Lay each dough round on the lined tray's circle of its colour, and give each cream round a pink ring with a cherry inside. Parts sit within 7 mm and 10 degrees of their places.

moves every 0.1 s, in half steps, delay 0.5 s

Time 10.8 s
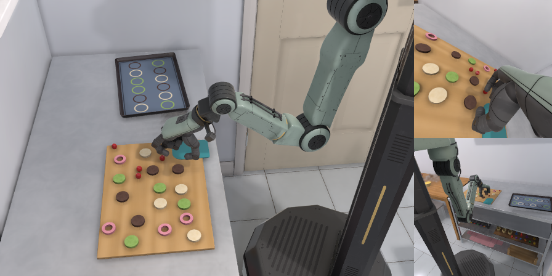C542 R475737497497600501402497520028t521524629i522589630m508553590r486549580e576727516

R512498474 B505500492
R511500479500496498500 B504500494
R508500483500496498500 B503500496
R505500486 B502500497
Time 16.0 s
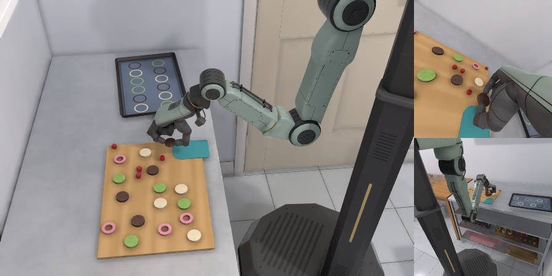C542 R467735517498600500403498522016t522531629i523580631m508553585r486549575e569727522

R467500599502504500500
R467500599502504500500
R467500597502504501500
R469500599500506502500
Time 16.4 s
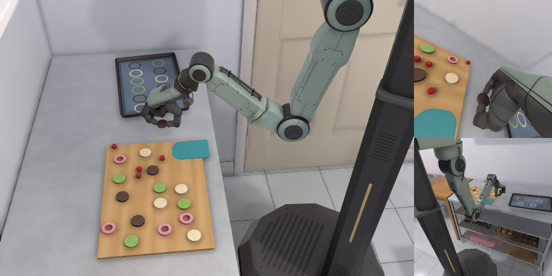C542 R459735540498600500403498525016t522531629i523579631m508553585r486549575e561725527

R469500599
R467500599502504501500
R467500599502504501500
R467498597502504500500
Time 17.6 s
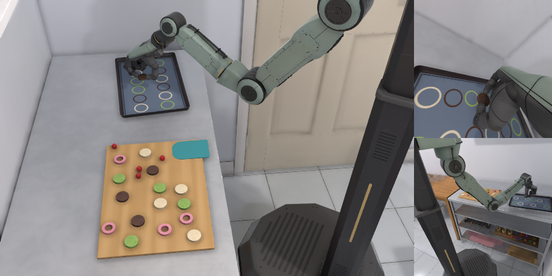C542 R437736607499600500406499534016t522531629i523579631m508553585r486549575e534707558

R480518552
R486522533503504503500
R491520515
R497516503
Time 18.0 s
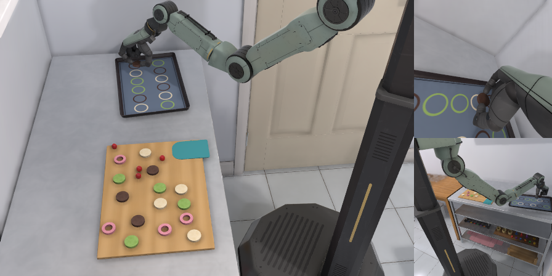C542 R429736629499600500407499537016t522531629i523579631m508553584r486549575e526694571

R498508499
hold
hold
hold
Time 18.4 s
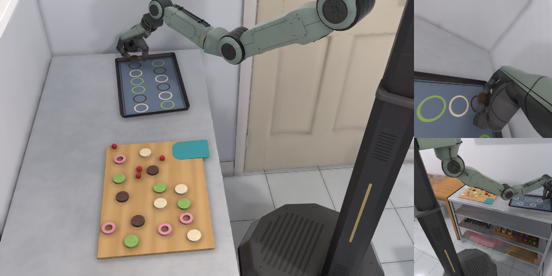C542 R426740639498600500408498539016t522531629i523579631m508553584r486549575e522687577

R500514498
R501528498
R501528498
R500518500t500501500
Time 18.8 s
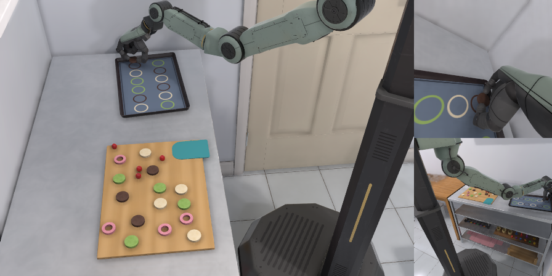C542 R425741640497600501408497539016t522531629i523579631m508553584r486549575e522687576

R500508500i500499500
R500500500500502500500t500499500i500501500
hold
Rt500498500i500501500
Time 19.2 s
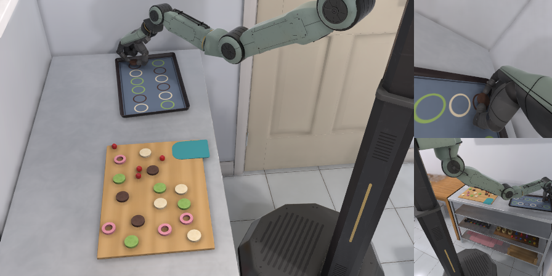C542 R426745639498600501408497539016t522531629i523579631m508553584r486549575e523687576

Rt500498500i500502500
Rt500496500i499504500
Rt500494500i499508500m500500502r500500501
Rt500496500i499507500m500500503r500500503
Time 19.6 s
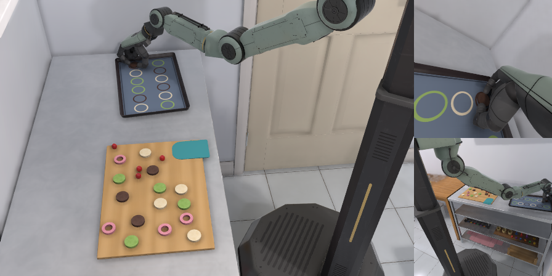C542 R426747639498600501408497540017t522530629i523580631m508553584r486549575e523687576

Ri499506500m500500504r500500503
Rr500500503
Rt500501500i500500499m500500502
Rt500502500i500497500m500500499r500500499
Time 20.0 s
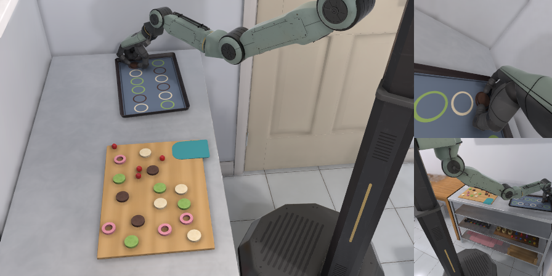C542 R426747639498600501408497540022t522527629i523583630m508553585r486549575e523687576

Rm500500498r500500498
Ri500498500m500500497r500500497
Rm500500502r500500502
R500496500
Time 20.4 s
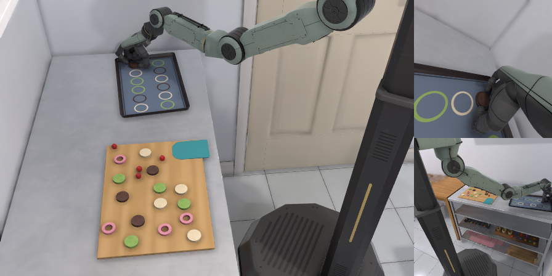C542 R426747639498600501408497540028t522524629i522590630m508553589r486549579e523687576

R500490500
R500482500
R501474498500498500500t500498500i500502500
R502468485500496500500
R505462472500494500500
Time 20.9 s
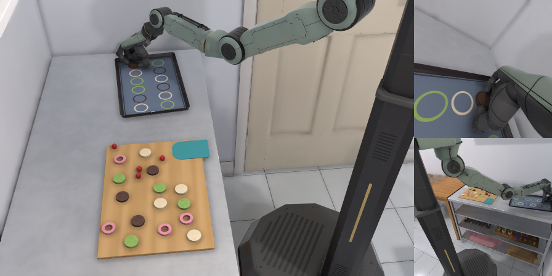C542 R426747639498600501408498540025t522526629i522587630m508553588r486549578e523687576

R510468448500492498500
R511476429500490498500
R512488410500490498500
R516496401498490499500
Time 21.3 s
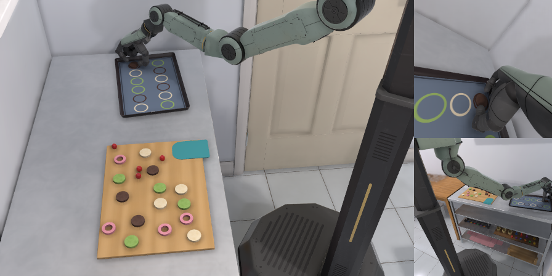C542 R426742639497600501408497539026t522525629i522588630m508553590r486549580e523689575

R517502397498490500500
R517502395498490500500
R517502395498490499500
R517502395500490498500
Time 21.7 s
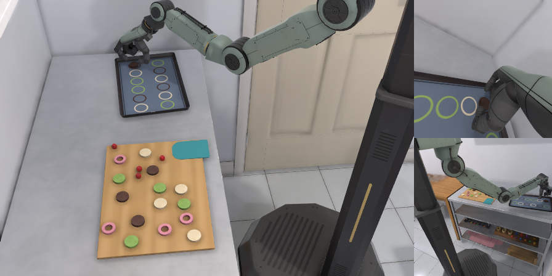C542 R428736626498600502406497533028t522524629i522589630m508553590r486549580e527698567

R517502395500490498500
R517500397498490499500
R517500397498490499500
R517502395498490499500
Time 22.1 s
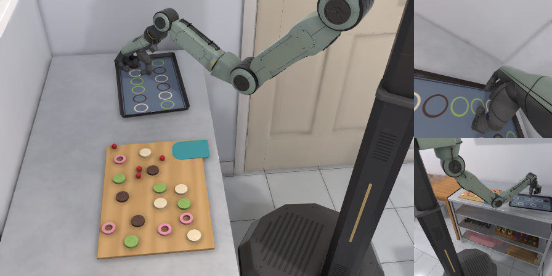C542 R432735603497600501404497526028t522524629i522589630m508553590r486549580e534708555

R515502395498490499500
R515502395498490499500
R517502397498490499500
R518500399500490500500
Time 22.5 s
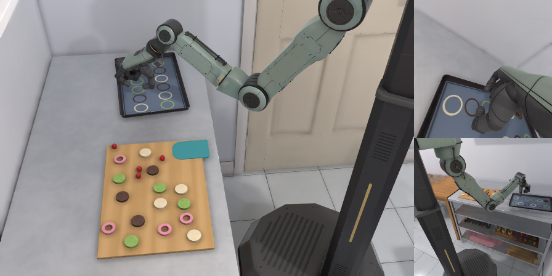C542 R436735580497600501402497519028t522524629i522589630m508553590r486549580e540715544

R518500399500490500500
R517502397498490499500
R515500397498492499500
R516500401500492500500
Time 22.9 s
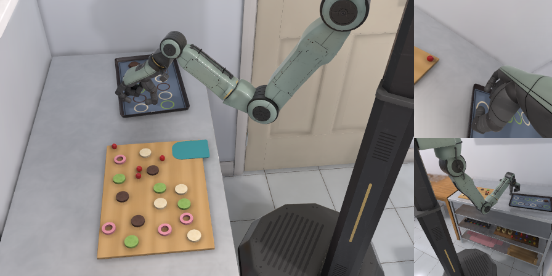C542 R440735557498600501401498512028t522524629i522589630m508553590r486549580e546719535

R517504411498490500500
R514506424498490499500
R508508440498492499500
R506512457500492500500
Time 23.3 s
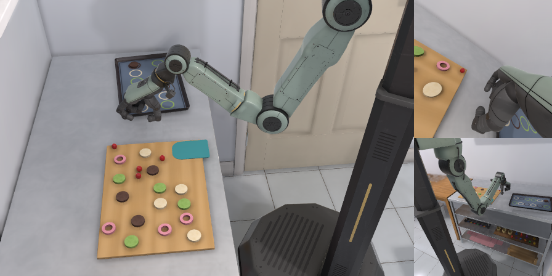C542 R444736534498600501400498505028t522524629i522589630m508553590r486549580e551722527

R504512476500494500500
R501510489
R501506496498498500500
hold
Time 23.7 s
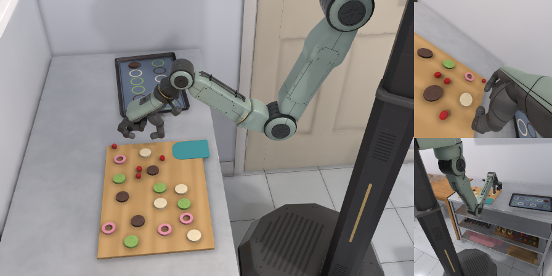C542 R448736515498600500400498498028t522524629i522589630m508553590r486549580e554723522

R500500502
hold
hold
hold
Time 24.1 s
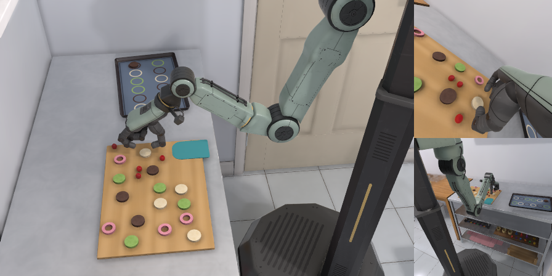C542 R448739510498600500400498495028t522524629i522589630m508553590r486549580e555723522

R500518500
R500536500
R500534502
R500522502
hold
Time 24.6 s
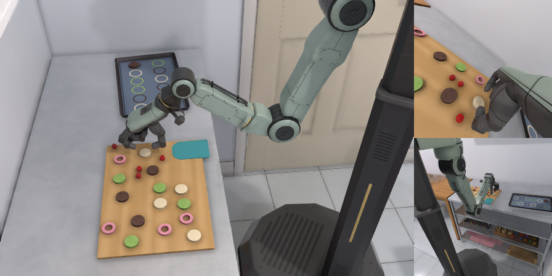C542 R449739510498600500400498494028t522524629i522589630m508553590r486549580e555723522

R500502500
Rt500502500i500499500
Rt500505500i500495500
hold
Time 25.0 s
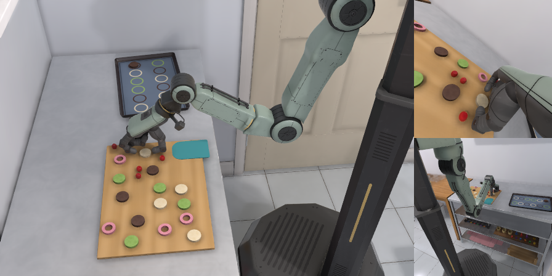C542 R448745510498600500400498494028t522524629i522589630m508553590r486549580e558724522

Rt500504500i500496500
Ri500496500
R500502500t500502500i500496500
Rt500502500i500496500
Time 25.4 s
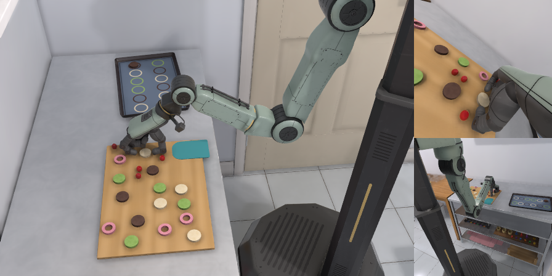C542 R448746510498600500400498494025t522526628i522587630m508553590r486549580e558724522

Rt500499500i500500501
Ri500501500m500500498r500500498
Rt500501500i500499500m500500497r500500497
Rm500500496r500500497
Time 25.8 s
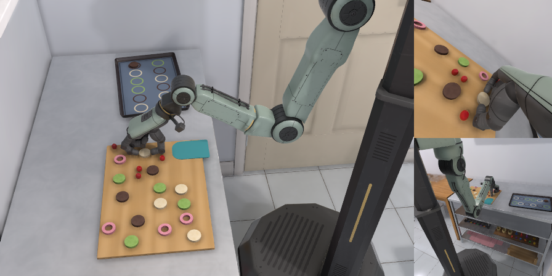C542 R448746510498600500400498494019t522529628i523582630m508553590r486549580e558724522

Rr500500498
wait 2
R500498500
R500492500
R500482500i500498500m500500499r500500499
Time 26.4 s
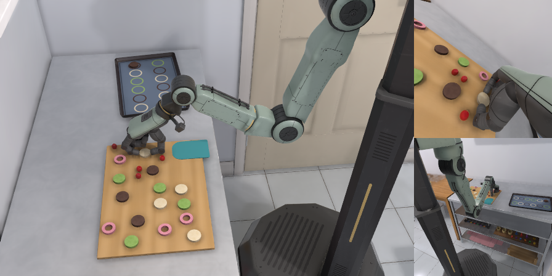C542 R448746510497600500400497494018t522530628i523581630m508553586r486549577e558724522

R499474504
R498468515t500501500
R495466530500502500500i500498499
R491472554
R488480573
